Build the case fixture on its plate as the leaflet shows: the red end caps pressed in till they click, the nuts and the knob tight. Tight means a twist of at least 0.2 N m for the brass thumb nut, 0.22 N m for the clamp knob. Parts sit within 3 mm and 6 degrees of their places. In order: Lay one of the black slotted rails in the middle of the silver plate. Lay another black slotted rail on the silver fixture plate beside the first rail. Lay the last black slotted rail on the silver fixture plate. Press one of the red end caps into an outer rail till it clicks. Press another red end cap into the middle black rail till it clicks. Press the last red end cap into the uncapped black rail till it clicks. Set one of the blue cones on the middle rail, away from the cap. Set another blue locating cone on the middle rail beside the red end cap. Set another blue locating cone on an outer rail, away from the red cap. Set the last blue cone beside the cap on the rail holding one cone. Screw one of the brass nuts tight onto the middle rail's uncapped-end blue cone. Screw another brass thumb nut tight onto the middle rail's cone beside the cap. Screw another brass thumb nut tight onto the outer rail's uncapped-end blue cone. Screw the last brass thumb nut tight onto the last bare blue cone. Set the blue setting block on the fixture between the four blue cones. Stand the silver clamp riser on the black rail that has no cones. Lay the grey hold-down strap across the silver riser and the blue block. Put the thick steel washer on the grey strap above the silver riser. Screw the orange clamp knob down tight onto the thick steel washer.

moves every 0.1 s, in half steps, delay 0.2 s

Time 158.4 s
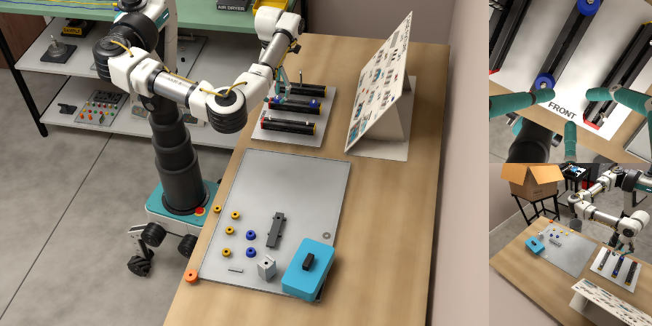C546 R497821620500600499472499404042t500472700i524514699m476513699e465758538

R474498371501498502500
R474498371
R474498371
R472498372
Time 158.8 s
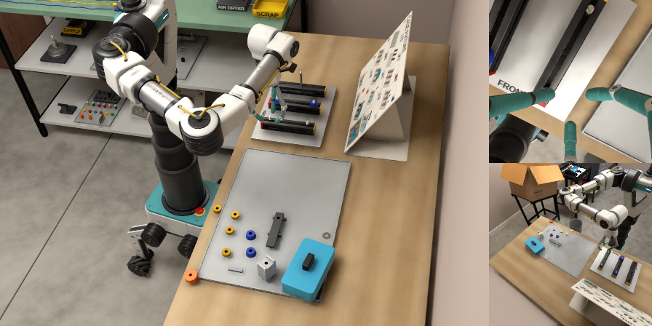C546 R492821596500600500473500404042t500472700i524514699m476513699e449758520

R472498372
R473498369
R473498369497498499500
R473498369
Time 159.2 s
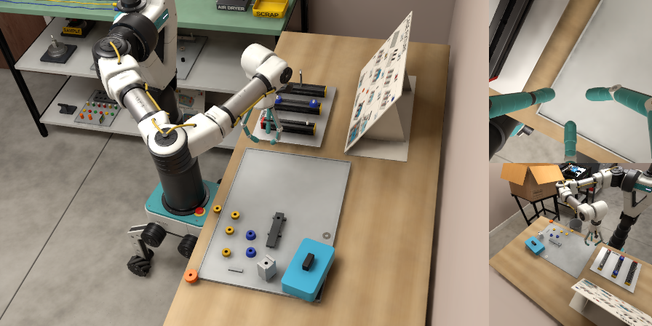C546 R488821573500600501473501404042t500472700i524514699m476513699e429758507

R474498371
R474498371
R474498371
R474498371
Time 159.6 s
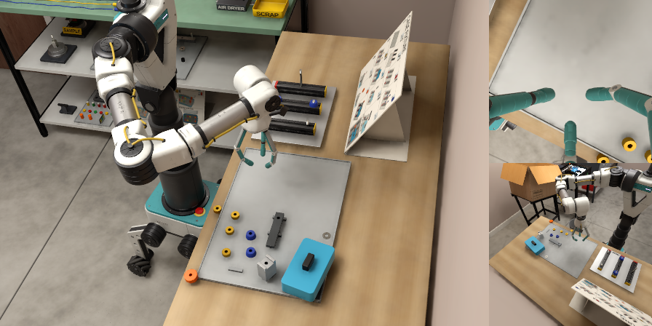C546 R483821549500600500474500403042t500472700i524514699m476513699e410757499

R474496371e422486489
R473498369498498501500e430488493
R474500371e439490496
R476518383e451500498
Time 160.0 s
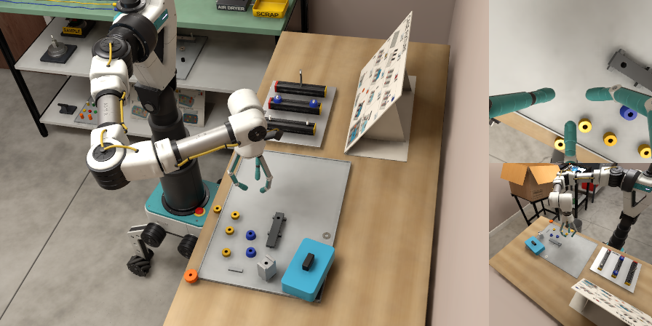C546 R479821526500600500474500403042t500472700i524514699m476513699e396755496

R480542401e460508499
R485554433e475512500
R490552465e485514501
R497532491e494506500
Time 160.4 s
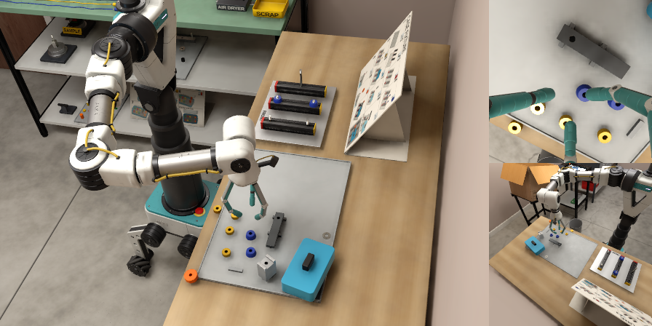C546 R475824504500600500475500403042t500472700i524514699m476514699e387754496

R500514500499500498500
hold
hold
hold
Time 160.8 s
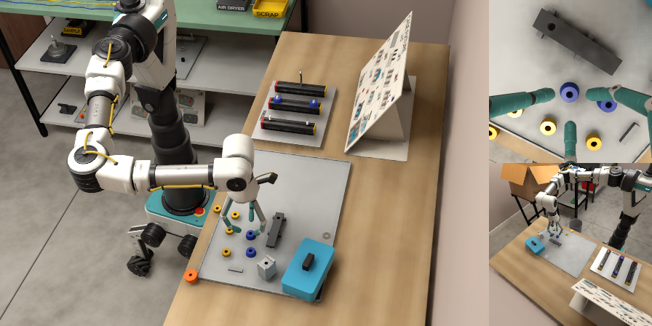C546 R474831499500600500475500403042t500472700i524514699m476514699e385756496

R500512506
R500526506
R500536506
R499534504
